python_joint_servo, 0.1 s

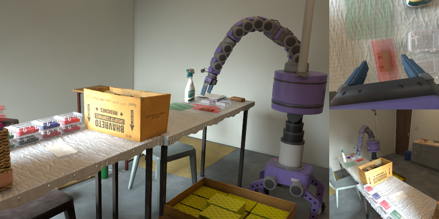R joints -21 19 -9 22 -6 6 -136, 584 262 130, 31 0 -95, -1 -100 0, 94. Torso joints 180. Base. Camera -391 2476 555, 50 -84 -23, -86 -52 3
arm.servo_j([-0.373, 0.337, -0.152, 0.389, -0.108, 0.100, -2.375])
arm.gripper.move(0.094)
torso.move(0.180)
base.move(0.000, 0.000, 0.000)

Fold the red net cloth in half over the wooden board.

finish()
